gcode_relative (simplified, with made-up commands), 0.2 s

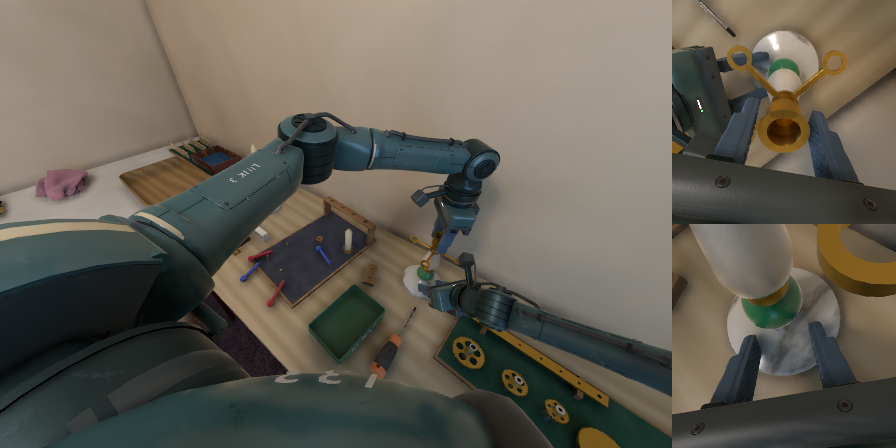R 533 13 33, 50 50 -71, 71 -71 0, 44. L 556 39 177, 0 0 -100, 90 44 0, 43. Base. Head 32 42. Camera 98 45 575, 63 40 -67, 54 -84 0

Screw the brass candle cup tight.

T2 G91 G1 X0.2 Y0.1 Z0.4 A-0.1 B-0.1 C23.0 S43.4
